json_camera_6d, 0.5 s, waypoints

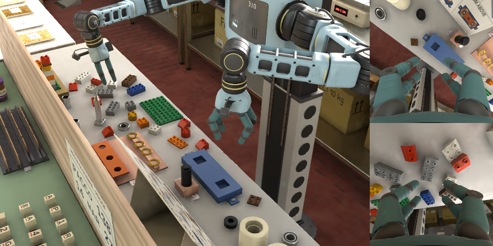R -281 -172 1696, 22 77 60, -28 -54 79, 44, tips 19 -30 131, 19 30 131, -19 30 131, -19 -30 131. L 120 26 1194, 2 82 57, -94 -18 30, 44, tips 19 30 131, 19 -30 131, -19 -30 131, -19 30 131. Base. Camera 899, -2 -82 -57
{"right": {"position": [-0.281, -0.172, 1.696], "rotation": [-0.933, 0.347, -0.097, -0.283, -0.537, 0.795], "gripper": 0.044, "thumb": [0.019, -0.030, 0.131], "index": [0.019, 0.030, 0.131], "middle": [-0.019, 0.030, 0.131], "ring": [-0.019, -0.030, 0.131]}, "left": {"position": [0.120, 0.026, 1.194], "rotation": [-0.349, 0.541, -0.765, -0.937, -0.185, 0.296], "gripper": 0.044, "thumb": [0.019, 0.030, 0.131], "index": [0.019, -0.030, 0.131], "middle": [-0.019, -0.030, 0.131], "ring": [-0.019, 0.030, 0.131]}, "base": [0.000, 0.000, 0.000]}

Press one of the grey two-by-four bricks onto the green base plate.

{"right": {"position": [-0.282, -0.161, 1.693], "rotation": [-0.929, 0.348, 0.124, -0.102, -0.564, 0.819], "gripper": 0.045, "thumb": [0.019, -0.031, 0.131], "index": [0.019, 0.031, 0.131], "middle": [-0.019, 0.030, 0.131], "ring": [-0.019, -0.030, 0.131]}, "left": {"position": [0.119, 0.028, 1.193], "rotation": [-0.349, 0.543, -0.764, -0.937, -0.184, 0.297], "gripper": 0.044, "thumb": [0.019, 0.030, 0.131], "index": [0.019, -0.030, 0.131], "middle": [-0.019, -0.030, 0.131], "ring": [-0.019, 0.030, 0.131]}, "base": [0.000, 0.000, 0.000]}
